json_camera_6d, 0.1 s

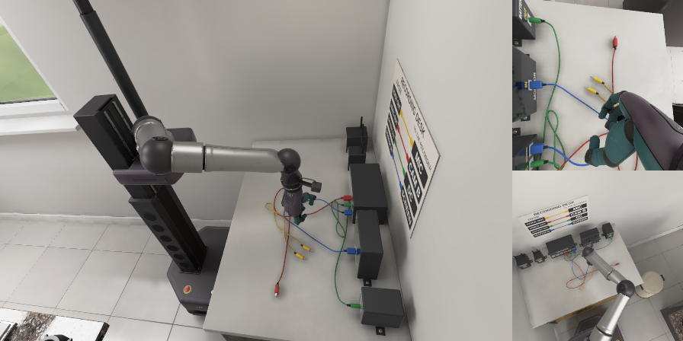R 181 135 957, 64 26 72, -44 89 7, 18, tips 17 23 106, 17 70 107, 7 44 74, -10 40 66, -21 39 60. Base. Camera 911, -18 -71 -68
{"arm": {"position": [0.181, 0.135, 0.957], "rotation": [0.629, 0.366, -0.686, -0.443, 0.894, 0.070], "gripper": 0.018, "thumb": [0.017, 0.023, 0.106], "index": [0.017, 0.070, 0.107], "middle": [0.007, 0.044, 0.074], "ring": [-0.010, 0.040, 0.066], "little": [-0.021, 0.039, 0.060]}, "base": [0.000, 0.000, 0.000]}

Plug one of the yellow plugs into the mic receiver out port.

{"arm": {"position": [0.172, 0.151, 0.958], "rotation": [0.616, 0.298, -0.729, -0.502, 0.862, -0.073], "gripper": 0.015, "thumb": [0.017, 0.025, 0.105], "index": [0.018, 0.064, 0.105], "middle": [0.007, 0.043, 0.073], "ring": [-0.010, 0.040, 0.064], "little": [-0.021, 0.039, 0.058]}, "base": [0.000, 0.000, 0.000]}
